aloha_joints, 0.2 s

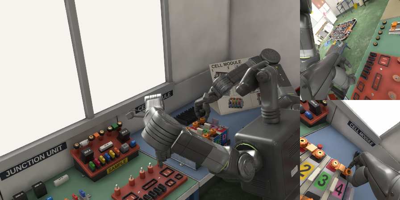R joints 137 35 -103 125 83 -79 89, 444 -83 977, 0 0 -100, 100 1 0, 9, tips 10 30 124, 16 63 125, 6 45 62, -10 43 56, -22 41 51. L joints 165 46 -143 113 133 -115 -171, 329 331 1004, 0 0 -100, 83 -56 0, 20, tips 15 -22 124, 15 -71 126, 7 -43 74, -10 -40 66, -22 -39 59. Torso joints 174. Base. Camera -412 1020 1724, 68 -61 -41, -69 -72 -8
[2.872, 0.808, -2.492, 1.978, 2.322, -2.008, -2.976, 0.21, 0.015, -0.022, 0.124, 0.015, -0.071, 0.126, 0.007, -0.043, 0.074, -0.010, -0.040, 0.066, -0.022, -0.039, 0.059, 2.396, 0.619, -1.803, 2.173, 1.441, -1.371, 1.558, 0.09, 0.010, 0.030, 0.124, 0.016, 0.063, 0.125, 0.006, 0.045, 0.062, -0.010, 0.043, 0.056, -0.022, 0.041, 0.051, 0.174, 0.000, 0.000, 0.000]

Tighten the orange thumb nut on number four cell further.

[2.873, 0.808, -2.492, 1.979, 2.323, -2.008, -2.976, 0.21, 0.015, -0.022, 0.124, 0.015, -0.072, 0.126, 0.007, -0.043, 0.074, -0.010, -0.040, 0.066, -0.021, -0.039, 0.059, 2.420, 0.553, -1.821, 2.147, 1.471, -1.456, 1.733, 0.00, 0.024, 0.073, 0.101, 0.024, 0.023, 0.102, 0.006, 0.045, 0.062, -0.010, 0.043, 0.056, -0.021, 0.041, 0.051, 0.174, 0.000, 0.000, 0.000]
